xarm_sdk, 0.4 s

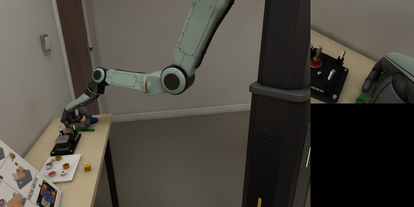R 623 278 849, -5 12 -99, 73 68 5, 11, tips 23 35 128, 23 78 131, 8 52 89, -13 48 79. Base. Camera -307 644 1313, 69 -62 -36, -68 -73 -6
arm.set_servo_cartesian([623.4, 278.1, 849.3, 177.1, -7.0, 133.0])
arm.set_gripper_position(79)
arm.move_thumb(22.7, 35.1, 128.3)
arm.move_index(23.3, 77.5, 130.5)
arm.move_middle(7.8, 52.4, 89.5)
arm.move_ring(-13.3, 48.3, 79.3)
base.move(0.0, 0.0, 0.0)

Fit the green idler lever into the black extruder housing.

arm.set_servo_cartesian([623.3, 278.0, 849.7, 177.1, -6.9, 133.0])
arm.set_gripper_position(26)
arm.move_thumb(22.6, 40.1, 128.3)
arm.move_index(24.4, 72.1, 130.6)
arm.move_middle(8.2, 52.1, 89.8)
arm.move_ring(-13.2, 48.7, 78.6)
